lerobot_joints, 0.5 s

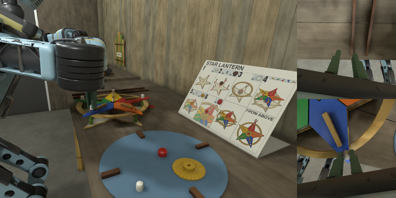R joints 113 50 -86 135 85 -93 55, 365 -185 89, 1 0 -100, 50 -87 1, 16. L joints 129 74 -90 127 -83 96 -139, 397 337 157, -1 0 -100, -20 -98 0, 28. Torso joints 366. Base. Camera 265 -899 338, 43 85 -30, 90 -44 3
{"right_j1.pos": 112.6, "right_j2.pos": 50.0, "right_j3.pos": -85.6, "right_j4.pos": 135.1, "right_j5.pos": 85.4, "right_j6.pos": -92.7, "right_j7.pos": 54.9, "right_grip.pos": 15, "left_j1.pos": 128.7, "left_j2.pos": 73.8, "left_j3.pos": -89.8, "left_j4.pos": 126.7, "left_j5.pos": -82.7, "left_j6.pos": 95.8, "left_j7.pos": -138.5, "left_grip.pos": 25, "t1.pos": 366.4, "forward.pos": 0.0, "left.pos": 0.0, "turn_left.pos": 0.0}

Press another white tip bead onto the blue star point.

{"right_j1.pos": 111.4, "right_j2.pos": 49.1, "right_j3.pos": -86.3, "right_j4.pos": 136.1, "right_j5.pos": 83.7, "right_j6.pos": -92.3, "right_j7.pos": 56.8, "right_grip.pos": 0, "left_j1.pos": 128.7, "left_j2.pos": 73.8, "left_j3.pos": -89.8, "left_j4.pos": 126.7, "left_j5.pos": -82.7, "left_j6.pos": 95.8, "left_j7.pos": -138.5, "left_grip.pos": 25, "t1.pos": 366.4, "forward.pos": 0.0, "left.pos": 0.0, "turn_left.pos": 0.0}
